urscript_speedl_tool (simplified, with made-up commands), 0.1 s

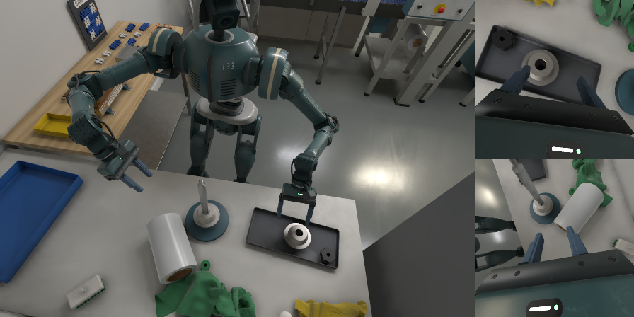R -264 642 397, 49 86 -16, -29 -2 -96, 46. L 225 831 368, -11 81 -58, -99 -2 16, 92. Base. Camera 938, 3 80 60, 100 -3 0

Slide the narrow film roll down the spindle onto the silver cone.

right: speedl(in_tool([-0.044, -0.006, 0.064, 0.37, 0.09, -0.58]), a=5)
right: rq_move(149)
left: speedl(in_tool([0.000, 0.000, 0.000, 0.00, 0.00, 0.00]), a=5)
left: rq_move(42)
set_base([0.000, 0.000, 0.00])
